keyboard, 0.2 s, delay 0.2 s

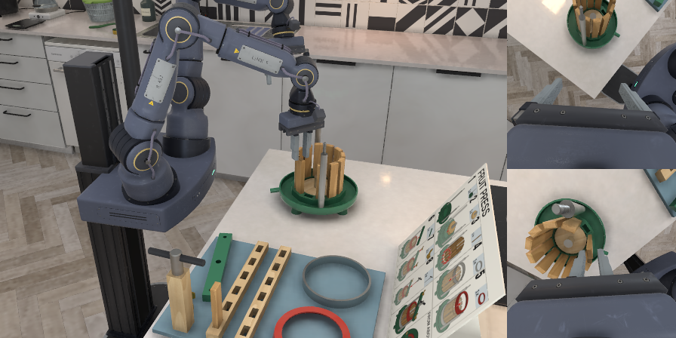R 118 623 1190, 0 100 0, -89 0 -46, 22. L 99 514 1475, 10 91 -39, -97 -1 -26, 110. Base. Camera 789, -1 49 87, 100 1 0

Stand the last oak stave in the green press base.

R> a16 r2 s41 k1 e3
